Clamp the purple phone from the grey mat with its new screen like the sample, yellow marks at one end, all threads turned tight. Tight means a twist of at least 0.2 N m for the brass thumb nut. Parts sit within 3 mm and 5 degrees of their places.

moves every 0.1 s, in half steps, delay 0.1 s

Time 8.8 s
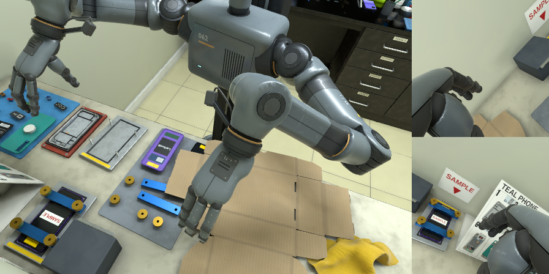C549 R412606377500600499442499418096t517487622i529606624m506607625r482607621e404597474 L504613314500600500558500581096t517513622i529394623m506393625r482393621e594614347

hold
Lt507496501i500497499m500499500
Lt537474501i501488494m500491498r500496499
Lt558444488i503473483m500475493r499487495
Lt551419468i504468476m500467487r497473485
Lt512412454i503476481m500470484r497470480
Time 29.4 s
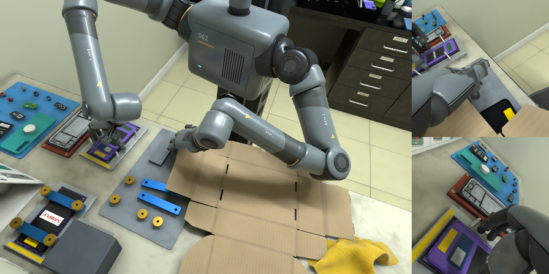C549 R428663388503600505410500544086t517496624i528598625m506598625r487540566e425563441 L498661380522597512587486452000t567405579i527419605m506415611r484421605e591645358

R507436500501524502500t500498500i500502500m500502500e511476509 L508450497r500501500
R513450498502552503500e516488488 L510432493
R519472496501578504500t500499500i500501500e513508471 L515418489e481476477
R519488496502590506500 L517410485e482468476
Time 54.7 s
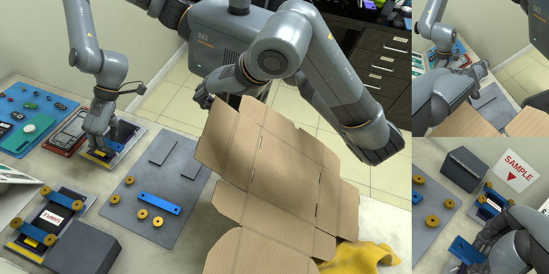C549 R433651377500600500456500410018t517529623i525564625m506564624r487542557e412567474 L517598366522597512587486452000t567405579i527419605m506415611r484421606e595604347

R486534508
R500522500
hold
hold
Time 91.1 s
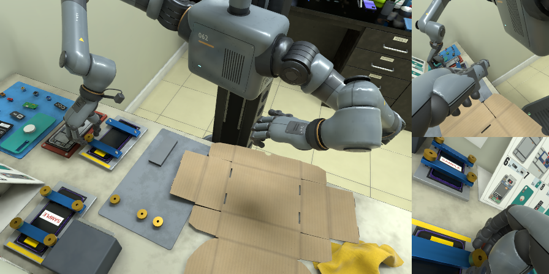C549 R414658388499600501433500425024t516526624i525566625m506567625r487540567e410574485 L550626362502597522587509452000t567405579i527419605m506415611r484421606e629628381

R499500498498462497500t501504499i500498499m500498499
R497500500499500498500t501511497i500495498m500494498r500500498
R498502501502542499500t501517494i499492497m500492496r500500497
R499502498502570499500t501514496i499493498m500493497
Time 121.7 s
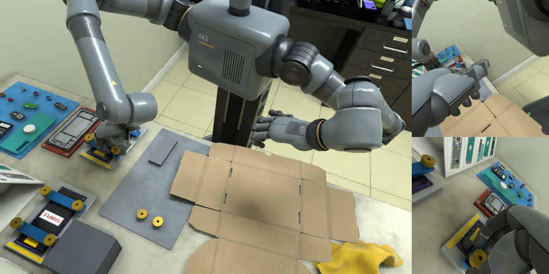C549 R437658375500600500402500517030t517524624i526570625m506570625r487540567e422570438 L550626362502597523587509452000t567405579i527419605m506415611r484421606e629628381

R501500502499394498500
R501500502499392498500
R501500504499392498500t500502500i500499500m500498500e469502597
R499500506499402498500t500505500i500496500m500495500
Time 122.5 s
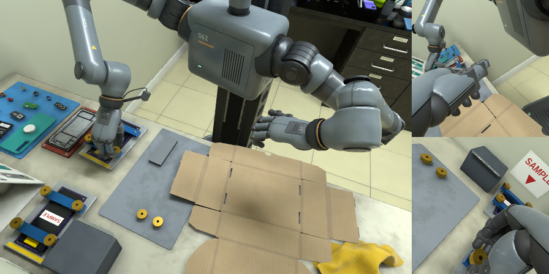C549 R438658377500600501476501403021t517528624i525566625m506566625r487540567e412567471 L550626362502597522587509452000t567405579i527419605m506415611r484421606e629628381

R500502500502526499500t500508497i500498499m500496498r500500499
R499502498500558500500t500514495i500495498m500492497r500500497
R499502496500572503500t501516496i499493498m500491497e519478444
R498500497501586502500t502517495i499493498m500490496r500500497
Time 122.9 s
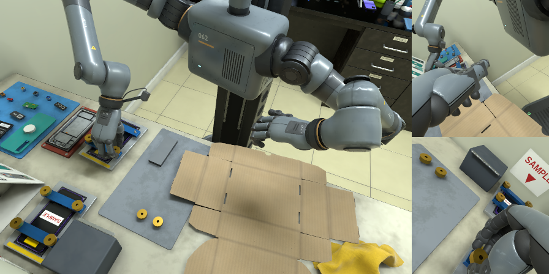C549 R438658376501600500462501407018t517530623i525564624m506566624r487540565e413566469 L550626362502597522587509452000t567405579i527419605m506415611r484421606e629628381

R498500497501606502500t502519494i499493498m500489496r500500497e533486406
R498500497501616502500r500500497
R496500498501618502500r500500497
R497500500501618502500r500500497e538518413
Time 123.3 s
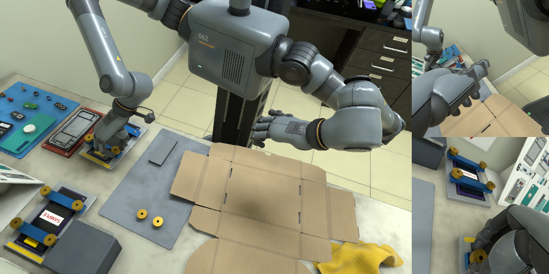C549 R437658376501600500409501458017t517530623i525563624m506565624r487540562e419564450 L550626362502597522587509452000t567405579i527419605m506415611r484421606e629628381

R496500501501616502500
R497500502501616502500r500501498
R497500502501618502500
R496500505501616502500
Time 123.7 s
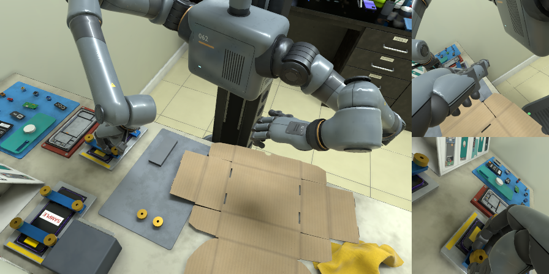C549 R437658375500600499410501544017t517531623i525563624m506565624r487541559e426570434 L550626362502597522587509452000t567405579i527419605m506415611r484421606e629628381

R496500505500614500500r500501499e497542480
R498500507500616500500
R498498507500616500500
R499498508500616500500
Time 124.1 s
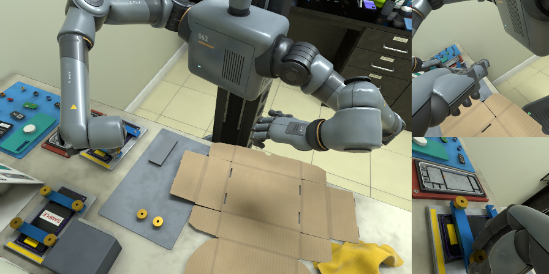C549 R436659376500600499478500598017t517530623i525563624m506565624r487542557e425579429 L550626361502597522587509452000t567405579i527419605m506415611r484421606e629628381

R500498507500616500500e464522536
R500498507500616500500
R500498507500618500500
R501498504500618500500
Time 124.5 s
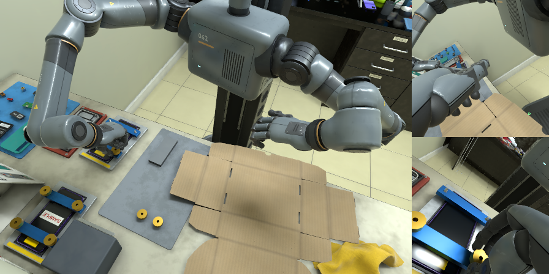C549 R436659377499600500562500579017t517530623i525563624m506565625r487542557e418585436 L550626361502597522587509452000t567405579i527419605m506415611r484421606e629628381

R501498504500616500500
R502498503498616501500
R501498502498618501500
R501498502498618501500
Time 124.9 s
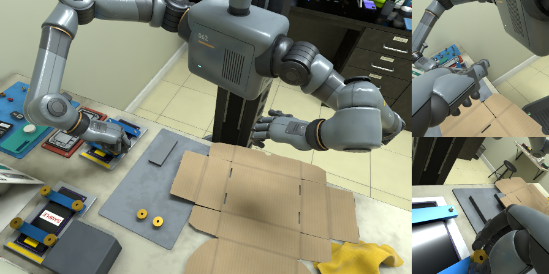C549 R436659377499600501600501502017t516531623i525563624m506565625r487542557e409585454 L550626362502597523587509452000t567405579i527419605m506415611r484421606e629628381

R502500499498618501500t503517495m500490496r500501499
R502500499498610501500t501507498i500497499m500495498
R500500497498596501500t499500500i500499500m500500501r500499500e515446541
R500500497498582501500t499499500i500501500m500501500r500499501
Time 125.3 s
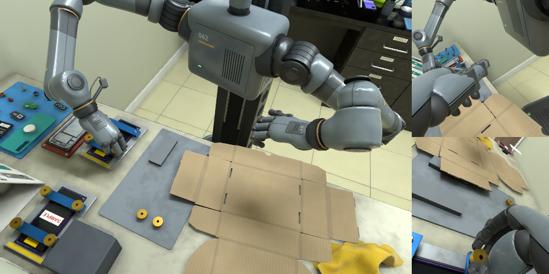C549 R437659377500600502566501425017t517531623i525564624m506566625r486543556e408579473 L550626362502597522587509452000t567405579i527419605m506415611r484421606e629628381

R500498497498550501500t499498500i500501500m500502500
R500498500498518501500t500498500i500502500
R500500500t500498500i500503500m500503500
Ri500503500
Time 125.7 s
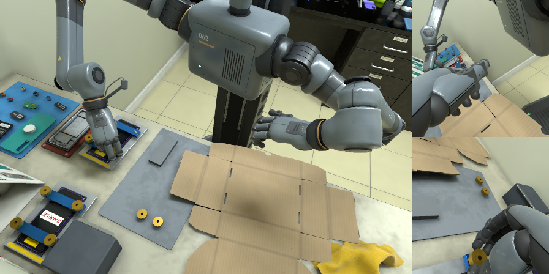C549 R437658377500600500532500405023t516527623i525565624m506568625r487542557e411569474 L550626362502597522587509452000t567405579i527419605m506415611r484421606e629628381

R500500500500492500500
R501500502500460500500t501498500r500499504
R500498503500428500500i500501500r500498506
R495498504499408498500t501498500r500498506
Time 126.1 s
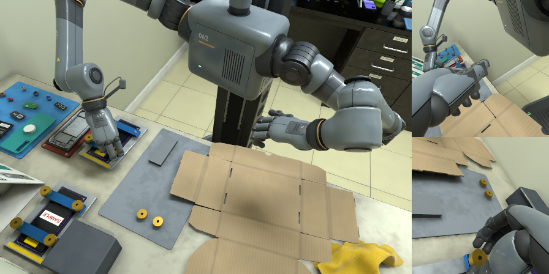C549 R437658377500600500544501410027t516526623i525568624m506570625r487542558e410573475 L550626362502597522587509452000t567405579i527419605m506415611r484421606e629628381

R497498502499396498500r500499505
R498500501499392498500r500500504
R499500498499392498500e511520413
R499500498500390500500
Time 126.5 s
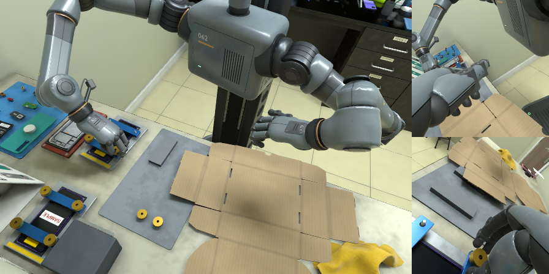C549 R436658378500600500593500464029t517524623i526569624m506570625r487540565e407584465 L550626362502597522587509452000t567405579i527419605m506415611r484421606e629628381

R497500500500390500500
R497500500500390500500
R499500498500392503500
R500500497500392503500
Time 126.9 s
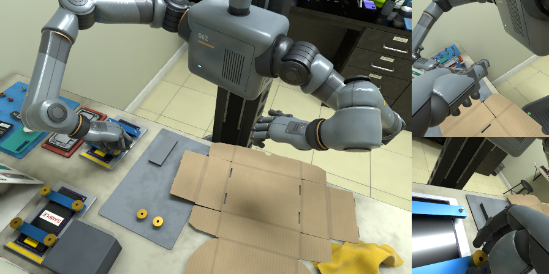C549 R436658377501600499584499554029t517524623i526569624m506570625r487540567e414587441 L550626362503597522587509452000t567405579i527419605m506415611r484421606e629628381

R500500497500392503500e544484438
R499500498500390503500
R499500498500390503500
R500500497500390503500
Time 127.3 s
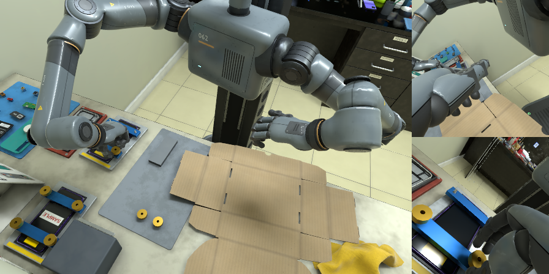C549 R436658377501600500528500596029t517524623i526569624m506570625r487540567e421585432 L550626362503597522587509452000t567405579i527419605m506415611r484421606e629628381

R499500496497390502500
R499500496497390502500e515454504
R500500497498392501500
R502498499498392501500
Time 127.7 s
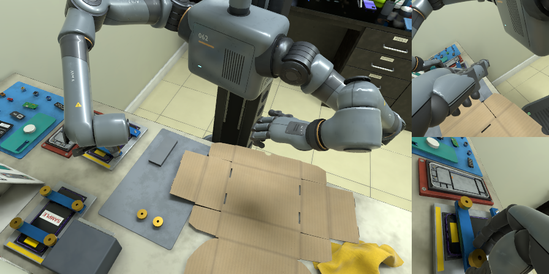C549 R436659376501600500448501585029t517524623i526569624m506570625r487540567e425578430 L550626362502597522587509452000t567405579i527419605m506415611r484421606e629628381

R502498499498392501500
R502500499500392500500e486460545
R502500499500392500500
R503498500499392498500
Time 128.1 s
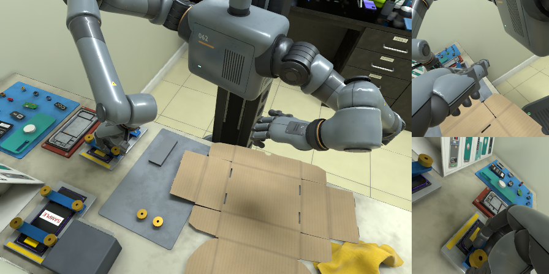C549 R437659375500600500400500509029t517524623i526569624m506570625r487540567e422567441 L550626362502597522587509452000t567405579i527419605m506415611r484421606e629628381

R502500503499392498500
R500500503499392498500e467492591
R500500503499394498500i500501500m500498499
R500500503499402498500t500504500i500497500m500494499
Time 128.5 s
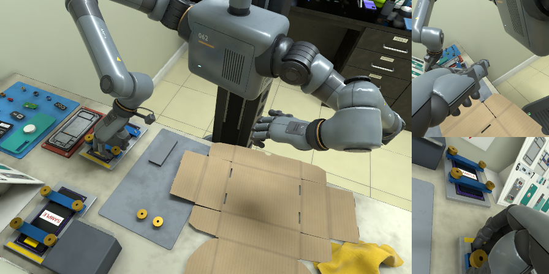C549 R437658376500600500419500441029t517524623i526569624m506570625r487540567e416565455 L550626362502597522587509452000t567405579i527419605m506415611r484421606e629628381

R498500504499414498500e483510572
R498502504500424497500t500504500m500495500e494502549
R498500501500450497500t500503500i500497500m500501500
R499498498499484498500t500503500i500497500
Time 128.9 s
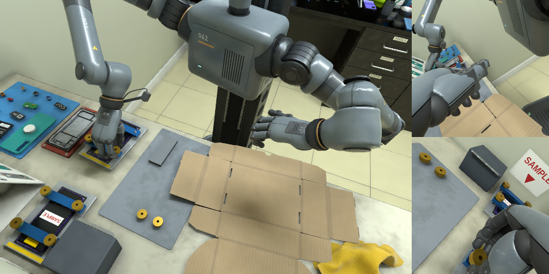C549 R438659377500600501475501403022t517528623i525566624m506566625r487540567e413567471 L550626362502597522587509452000t567405579i527419605m506415611r484421606e629628381

R499500498500524500500t500498500i500496500
R499502498500556500500t500501500i500501500m500499500
R499502496500570500500t500508498i500498499m500495499r500500498e518478447
R498502497501586502500t501516495i500494498m500492497r500500497
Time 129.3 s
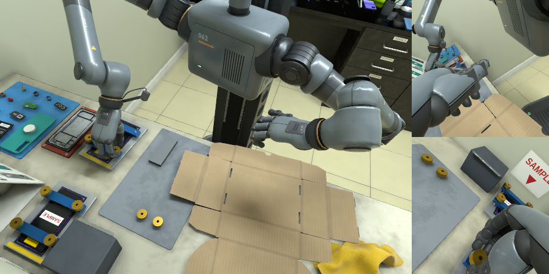C549 R438659376500600500464500407022t517527624i525564624m506567624r487540567e413566469 L550626362502597522587509452000t567405579i527419605m506415611r484421606e629628381

R498500497501604502500t502521493i499491497m500490496
R498500497501614502500r500500497e540496399
R498498497501618502500r500500497
R496498498502620503500t503519494
